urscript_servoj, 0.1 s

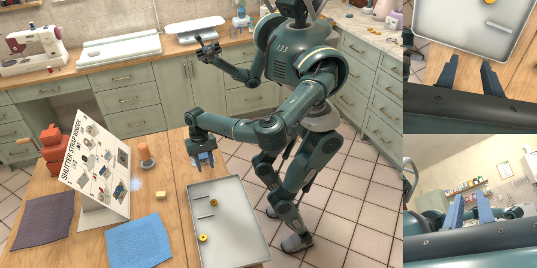R joints 8 22 7 125 -43 58 -45, 356 -147 400, 7 83 55, 98 3 -18, 22. L joints 81 40 -93 93 -103 92 150, 482 228 85, -2 21 -98, 99 10 0, 38. Torso joints 420. Base. Camera 548 1052 880, -7 -79 -61, -98 18 -13
servoj([0.1407, 0.3853, 0.1259, 2.1792, -0.7529, 1.0184, -0.7788]) # right
rq_move(204) # right
servoj([1.4145, 0.6968, -1.6259, 1.6261, -1.8018, 1.6064, 2.6205]) # left
rq_move(166) # left
set_torso([0.420])
set_base([0.000, 0.000, 0.0000])

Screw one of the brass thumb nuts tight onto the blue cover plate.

servoj([0.0168, 0.3354, 0.0007, 2.2649, -0.9152, 0.6685, -0.6707]) # right
servoj([1.3791, 0.8752, -1.5890, 1.6393, -1.7775, 1.5064, 2.4826]) # left
